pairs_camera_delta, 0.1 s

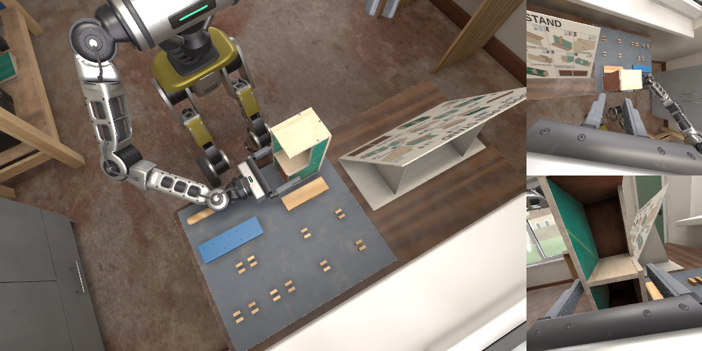R 60 -34 752, 87 -49 10, 49 81 -33, 107. L 208 -297 479, -15 76 63, -94 9 -33, 30. Base. Camera 806, -6 -34 -94

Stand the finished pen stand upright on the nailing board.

R: position x=+23 y=-13 z=+3 rotation rx=+0.0 ry=-0.1 rz=+0.1 | L: position x=+0 y=+0 z=+0 | base forward=+0 left=+0 turn_left=+0.0
